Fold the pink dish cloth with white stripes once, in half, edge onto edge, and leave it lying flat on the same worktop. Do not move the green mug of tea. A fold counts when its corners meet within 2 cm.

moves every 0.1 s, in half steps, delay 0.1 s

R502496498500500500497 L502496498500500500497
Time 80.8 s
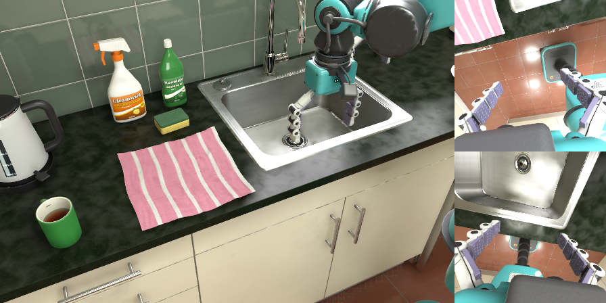C541 R592655514500600500591500541116e663553446 L545641426500600500591500541116e625538370

R497498493500498500500 L494498497500498500500
R486500484500492500487 L482500497500494500487
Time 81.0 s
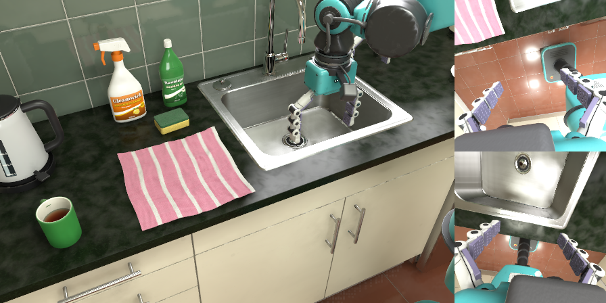C541 R592655514500600500591500541116e663553446 L545641426500600500591500541115e625538370

R461504464500482502500 L452506495500488500500
R432508439500470502489 L419512490500480500488
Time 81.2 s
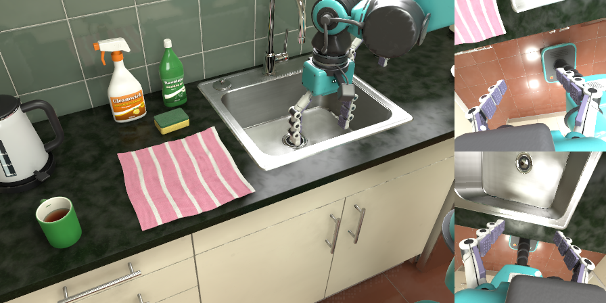C541 R591655513500600500590500543103e663553446 L543641426500600500591500542103e624538371

R410512422500462502500 L391518488500474500500
R400516412500456502488 L377524486500470500488
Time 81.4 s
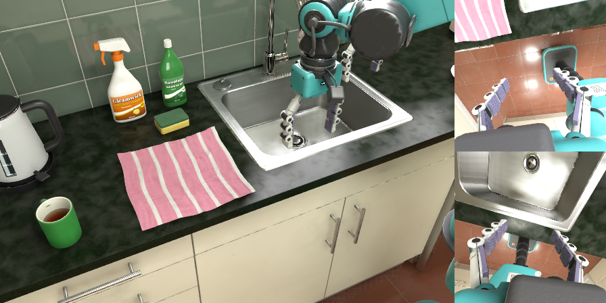C541 R585656508500600500586500550092e661554445 L536642425500600500588500548092e620538374

R398518410500454502500 L375526486500470502500
R400520410497452504487 L377530486500468502487
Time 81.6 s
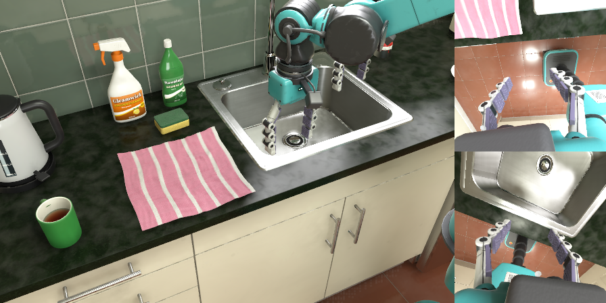C541 R576657501499600500579500561082e657555443 L526645424501600500584499555081e612538379

R402522411497450504500 L379530486500468502500
R402524411497450504486 L379534486500466502486
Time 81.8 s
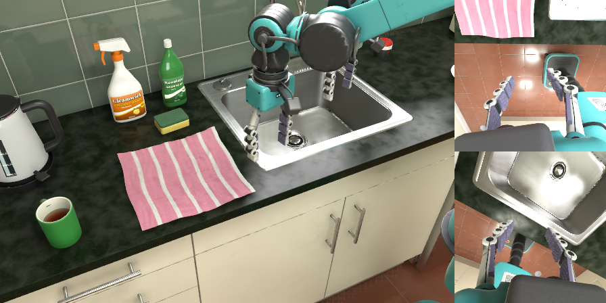C541 R568659493499600499570501571070e653557442 L515648423501600500578499562069e603539382

R402526411499448504500 L377538486500464502500
R400528412499446504485 L377542486500462502485
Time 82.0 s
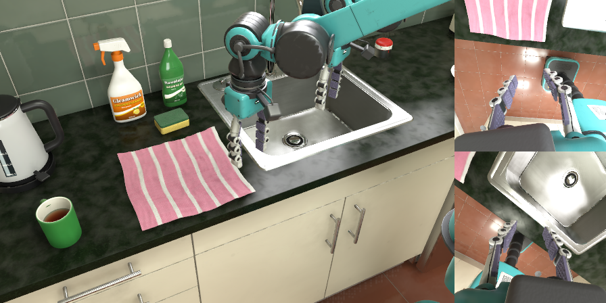C541 R559662486498600499559502581057e648560440 L505651423501600500572499570057e594541385

R402532413499444506500 L378546488500462502500
R402534413499442506486 L381550487500460502486
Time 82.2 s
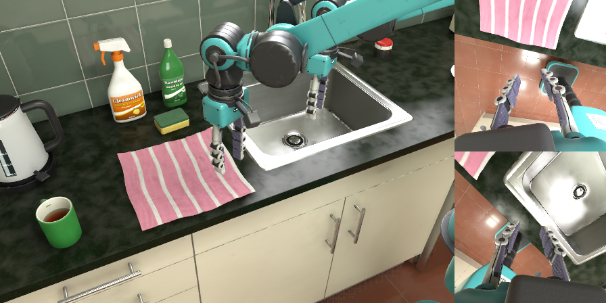C541 R551664479498600498546502589044e643563439 L494654422501600500564499577044e585545388

R406540413499440506500 L382554489500460502500
R405542415501438506500 L383560487500458502500
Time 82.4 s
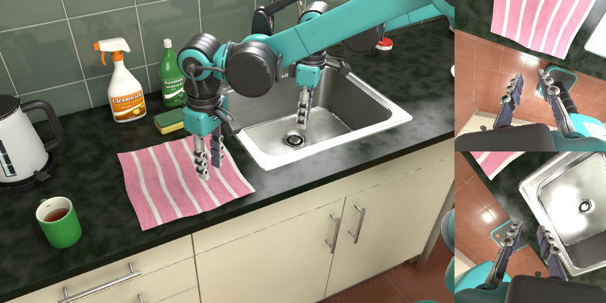C541 R542668472497600498530503595032e638567437 L484659421501600500555500584032e576550390

R409546418501436506500 L387566487500456502500
R411550420501434506500 L389572488500454502500
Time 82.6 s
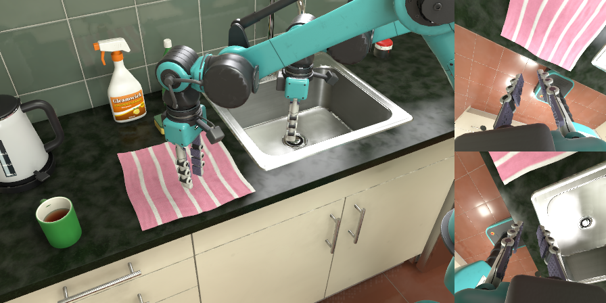C541 R534671465496600497513503599032e633572435 L474664420501600500544500590032e567555391

R416556425501432506500 L395578489500454502500
R420560428501430506500 L400582489500454502500
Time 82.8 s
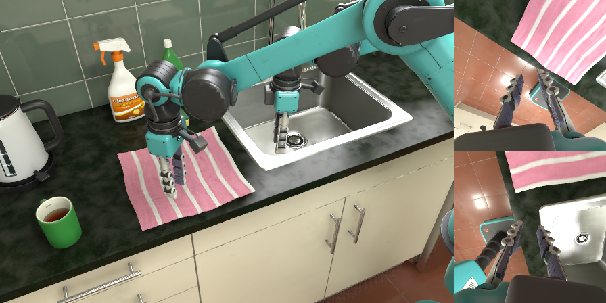C541 R526676459495600497493503600032e628578433 L465671419501600500532500595032e559562392

R427560435501432506500 L411584489500454502500
R438556442501438506500 L425580491500458502500
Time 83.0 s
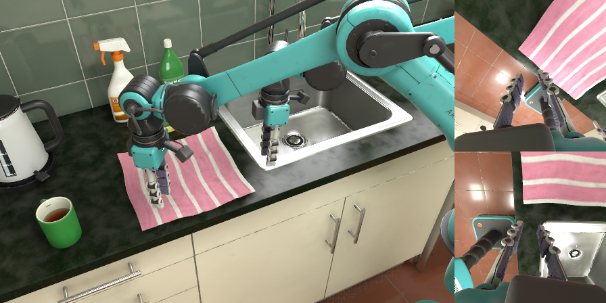C541 R519681453495600496474502596032e623585431 L456678418501600500519500598032e551571393

R454546457501450506500 L442566494502466502500
R470534471501464506500 L462546494502474502500
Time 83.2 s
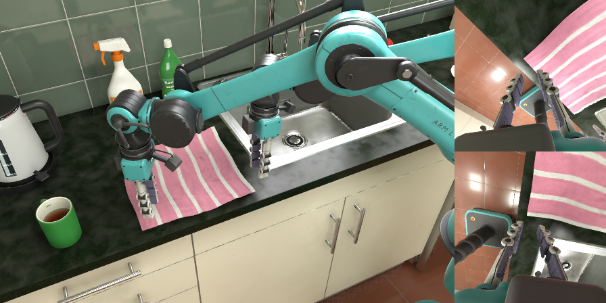C541 R514686449494600496457501590032e619593429 L450685418501600500507500600032e545579394

R486518482501478504500 L480526497
R495506491 L494510497500492502500
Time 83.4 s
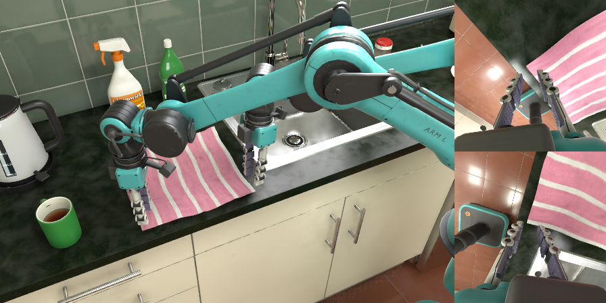C541 R511689446493600495448500585032e617598429 L446689417501600500500500600032e542585394

hold
hold
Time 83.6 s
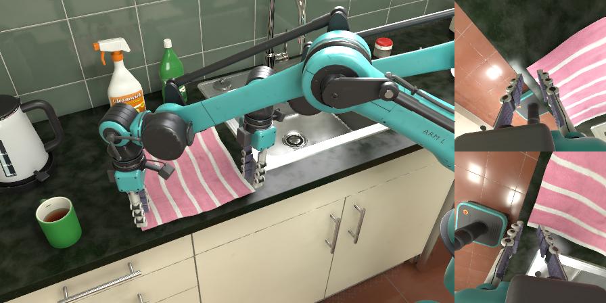C541 R511690446493600495445500584032e617599428 L446690417500600500498500600032e541587394

L502496500
hold
R504496499
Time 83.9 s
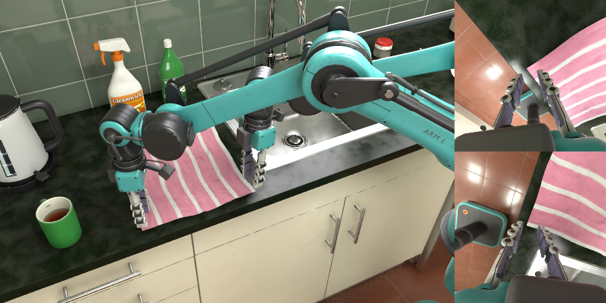C541 R510690446493600495445500584032e617599428 L446690417500600500497500600032e541587394

hold
L504492499
L504490499
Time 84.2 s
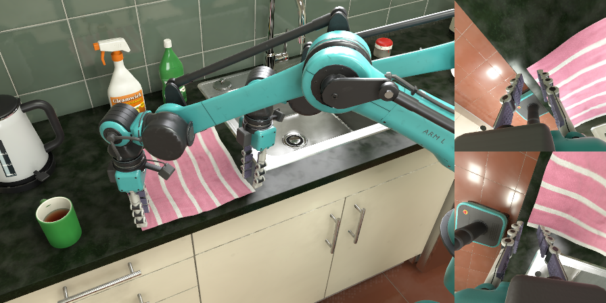C541 R511690446493600495446500584032e617599428 L445690417500600500497500600032e541587394

L504490499
hold
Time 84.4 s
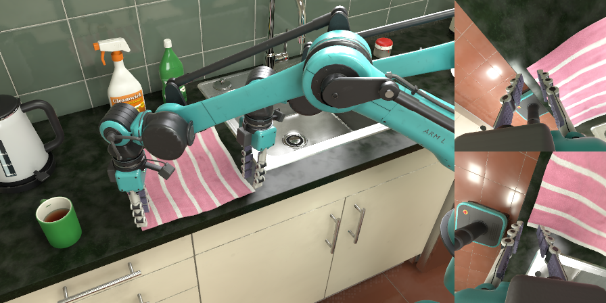C541 R511690446493600495446500584032e617599428 L446690417500600500497500600032e541587394

hold
hold
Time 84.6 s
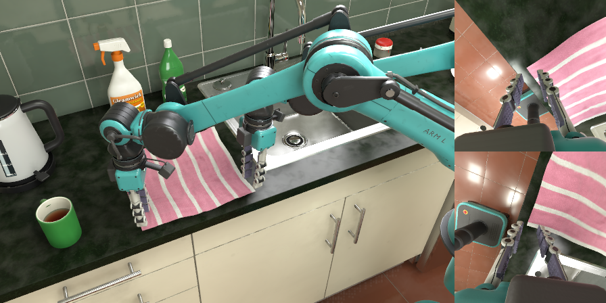C541 R511690446493600495446500584032e617599428 L446690417500600500497500600032e541586394

R500504500 L500504498
R500514500500498500500 L498514500
R500528500 L496528499
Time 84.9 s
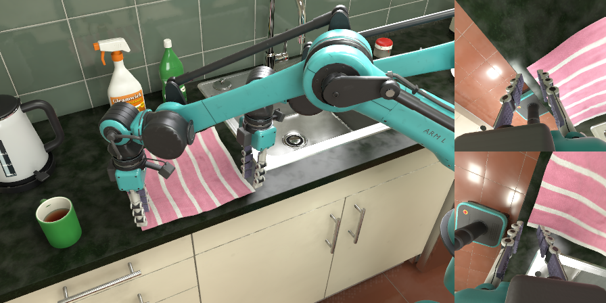C541 R511690446493600495446500584032e617599428 L446690417500600500498500600032e541586394

R500538500 L496540499
R502542500 L500544498
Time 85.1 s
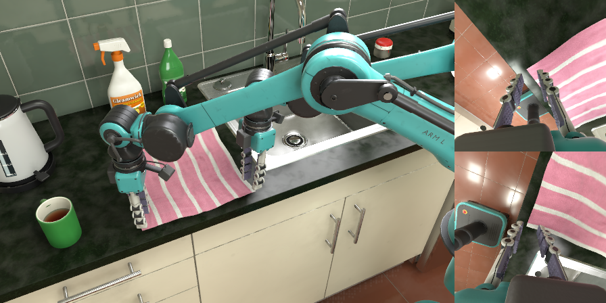C541 R510692446493600495445500583032e616601428 L445692417500600500497500600032e540588394

R502538500 L502540498
R502530498 L502530498
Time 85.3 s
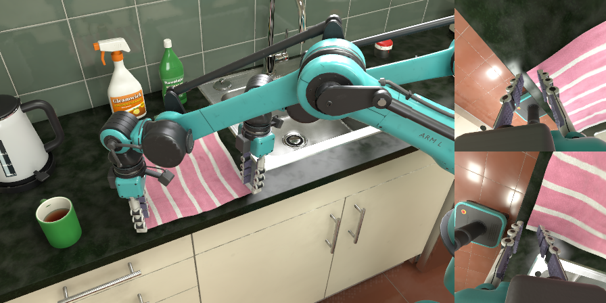C541 R510696446493600495445500583032e616604428 L445696417500600500497500600032e539591394

R502518498 L502518500
hold
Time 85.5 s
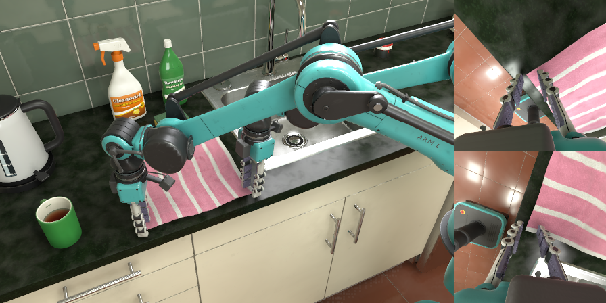C541 R510699446493600495445500583032e615605429 L445699417500600500497500600032e538593394

R502506498 L502506498
hold
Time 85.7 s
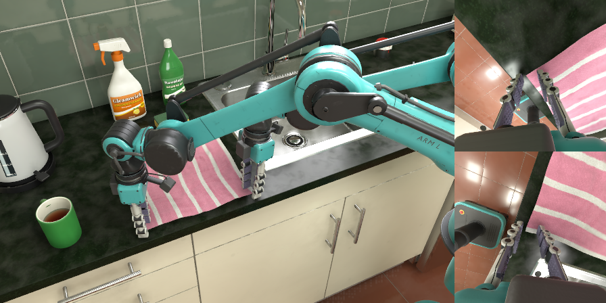C541 R510700446493600496445500583033e615606428 L445700417500600500497500600032e538593395

hold
R500504502498500500496 L502504502498500500496
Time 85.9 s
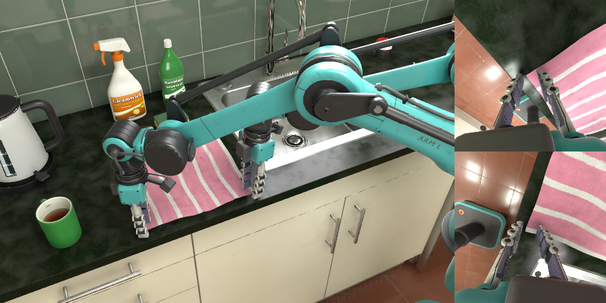C541 R510700446492600496445499583033e615606428 L445700417500600501497499600032e538593394

R499504504498500500490 L501504506498500500490
R497504506 L501502508
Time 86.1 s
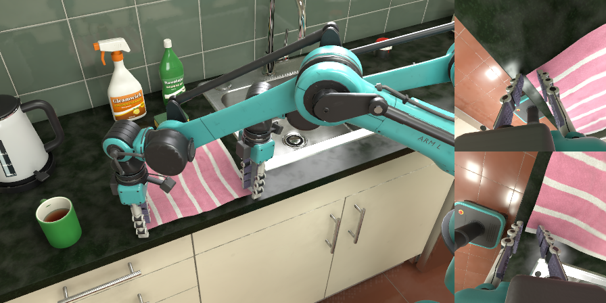C541 R510700446492600496445499583033e615606428 L445700417500600501497499600031e538593394

R497504508498500500490 L501504508498500500492
R497504508 L501504510
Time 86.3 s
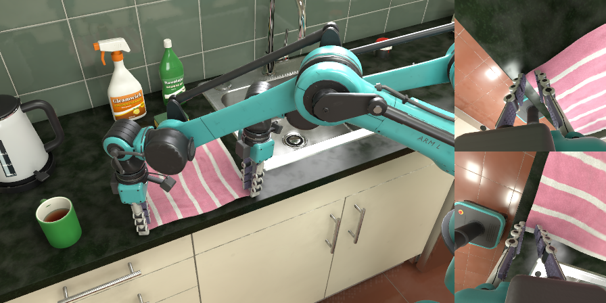C541 R510700447492600496445499583023e615607429 L445700418500600501497499600022e538594395

R497504508498500500492 L501504508498500500494
R497504508 L501504508
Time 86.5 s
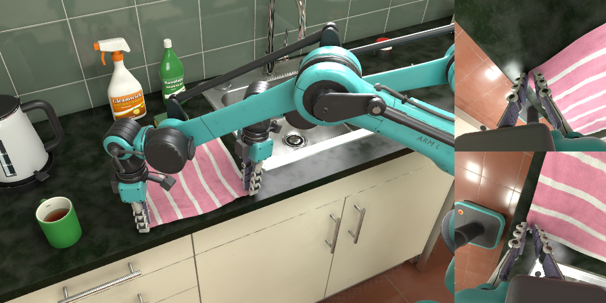C541 R509700448492600496445499583015e615608429 L445700419500600501498499600014e538594395

R497504506500500500495 L501502506500500500495
R497502504 L501502506
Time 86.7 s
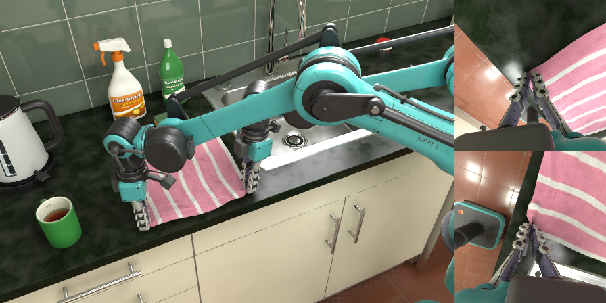C541 R509700448492600495445500583005e614610430 L445700420500600500498500600007e538594396

R499504504 L501502504
hold
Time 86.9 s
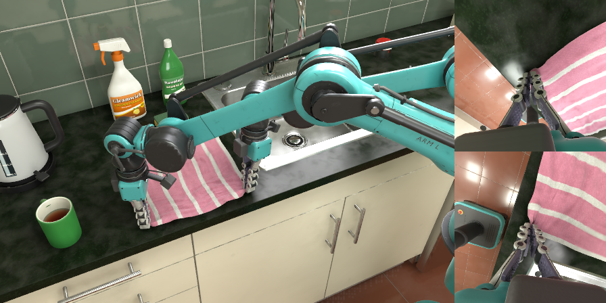C541 R508700449492600495445500583002e614610430 L445700420500600500498500600002e538594396

hold
hold
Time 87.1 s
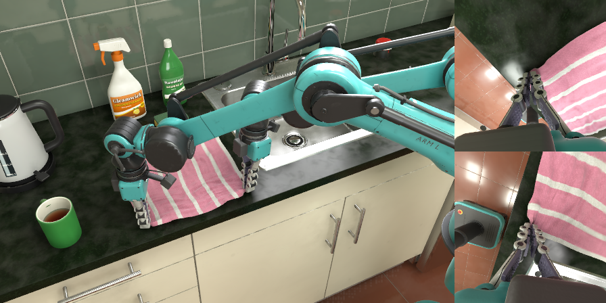C541 R508700449492600495445500583002e614611430 L445700420500600501498499600002e538595396

R502492500500502500500 L502492502500496502500
R502478498502504502500 L502478500500492502500
R505450493501510504500 L505450495501484504500
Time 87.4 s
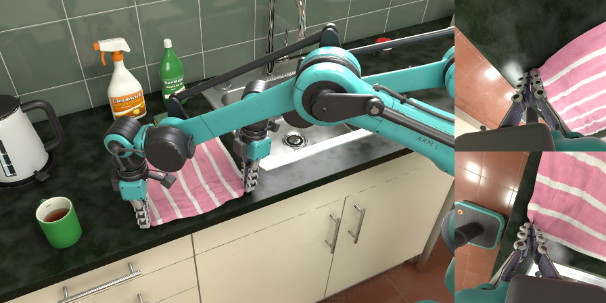C541 R508700449492600495445500584002e614611430 L445700421500600500497499600002e538594396

R510422485503514508500 L510420487503478507500
R516406474504516511500 L516402474505472509500
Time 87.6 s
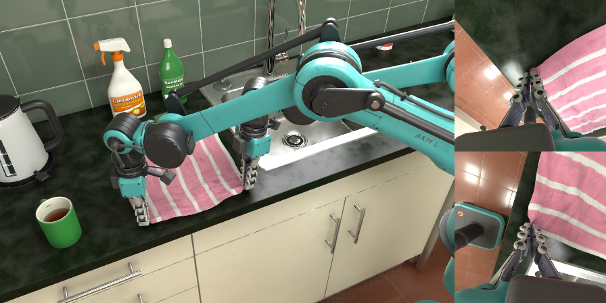C541 R508697449491600496447499585002e615607430 L444697421499600501492499600002e539592396

R521404465504516513500 L521402467504470511500
R523410455504516513500 L523410455505470509500
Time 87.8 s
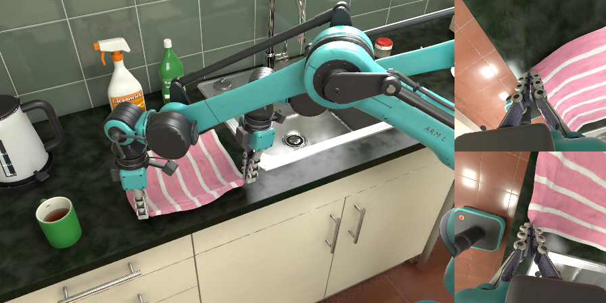C541 R509689447488599498452496587002e617598428 L446689419496600502484498599002e542585394

R526418447504518513500 L526418447507470509500
R527426437502518512500 L529426438507470509500
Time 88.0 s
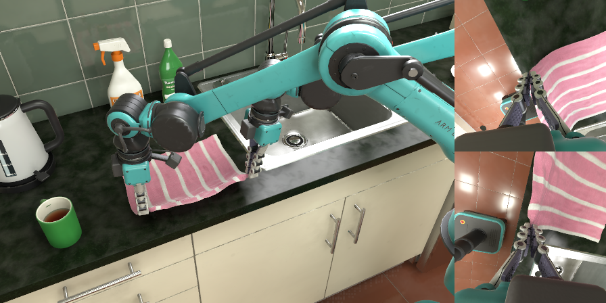C541 R511682443484599500456493589002e620589426 L448682415493600503476496597002e546578392

R532434432503516510500 L532434432507472509500
R529450442501512508500 L529450442505478507500
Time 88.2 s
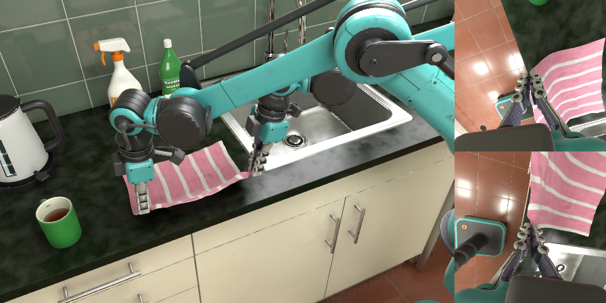C541 R513676438480598502461491592002e624581423 L450676410490599504468493594002e550572389

R523466457501508506500 L523466457503484505500
R512482475 L513482478
